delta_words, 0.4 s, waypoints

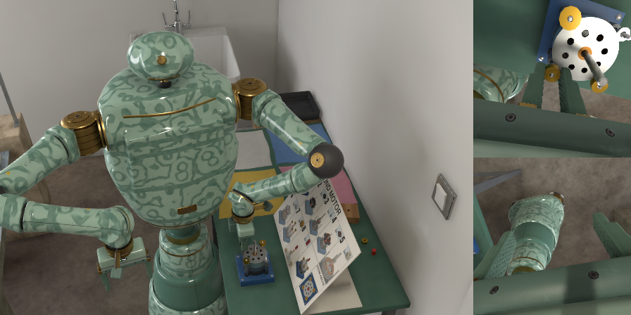R -304 1060 805, 1 100 1, -94 1 -33, 98. L -7 1229 1066, 0 100 0, 19 0 -98, 19. Base. Camera 1335, -2 63 77, 100 2 0

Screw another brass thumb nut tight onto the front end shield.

R right 0 L up 1 cw 21 close 7 B500500500
